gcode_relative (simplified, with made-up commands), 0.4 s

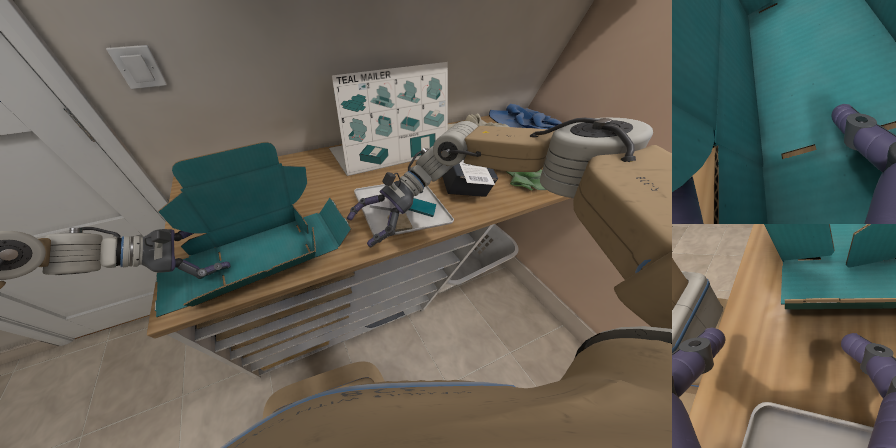R 434 -189 41, -18 81 -55, 98 16 -8, 86, tips 0 -52 146, 0 51 147. L 478 157 30, 19 -82 -53, -95 -1 -32, 68, tips 0 44 146, 0 -41 146. Base. Camera 100 -23 482, 63 -18 -76, -28 -96 0

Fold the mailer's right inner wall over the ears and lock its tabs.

T1 G91 G1 X-5.2 Y31.0 Z-16.7 A0.4 B1.9 C0.8 S86.4
T2 G91 G1 X0.0 Y0.4 Z-0.1 A0.0 B0.0 C0.0 S52.9
T2 M100 (index) 0.0 -1.2 0.5
